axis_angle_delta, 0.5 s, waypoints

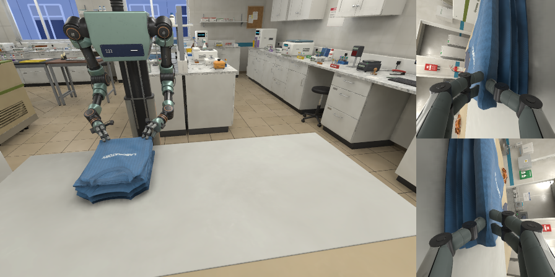R 425 -101 890, 82 50 -29, 33 0 94, 4, tips 0 -8 144, 12 13 147, -12 13 146. L 431 102 890, 82 -50 -28, -33 0 -94, 1, tips 0 8 143, 12 -10 146, -12 -11 146. Base. Camera 1427 302 1412, -87 12 -48, 14 99 -1

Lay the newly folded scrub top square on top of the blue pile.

right position: -0.1 0.0 -0.8; rotation: -0.19 -0.98 -0.01 1.1; gripper: 0.0; thumb: 0.0 1.4 -0.7; index: 0.0 -1.3 -0.6; middle: 0.0 -1.2 -0.5
left position: -0.1 0.0 -0.8; rotation: 0.15 -0.99 0.01 1.2; gripper: 0.0; thumb: 0.0 -1.1 -0.5; index: 0.0 1.1 -0.5; middle: 0.0 1.1 -0.5
base: 0.0 0.0 0.0
